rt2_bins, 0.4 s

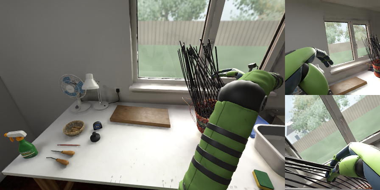R 315 -857 522, 87 29 -40, 38 -91 17, 0, tips 15 42 145, 24 48 144, 6 45 143. L 666 148 519, -15 -72 -68, -42 67 -61, 118, tips 15 27 141, 23 -110 144, 6 -110 144. Head -40 29. Camera 42 -60 801, 67 -56 -49, -64 -77 0

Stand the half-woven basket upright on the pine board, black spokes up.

0 157 154 147 116 130 109 254 128 128 128 128 128 128 128 128 128 128 128 128 128 128 128 0 128 128 128 128 128 128 128 128 128 128 128
